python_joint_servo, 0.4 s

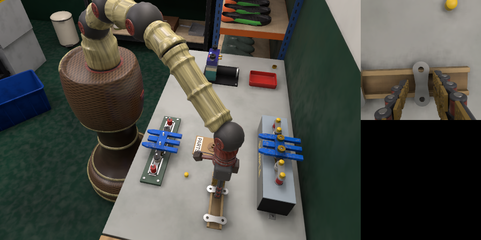R joints 41 55 19 49 0 57 -40, 623 -519 835, 0 0 -100, 2 100 0, 39. Torso joints 222. Base. Camera 562 -970 1623, -11 69 -72, 99 16 0
arm.servo_j([0.721, 0.958, 0.329, 0.848, 0.002, 0.998, -0.700])
arm.gripper.move(0.039)
torso.move(0.222)
base.move(0.000, 0.000, 0.000)

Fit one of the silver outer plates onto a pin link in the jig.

arm.servo_j([0.721, 0.961, 0.330, 0.847, 0.002, 0.996, -0.691])
arm.gripper.move(0.000)
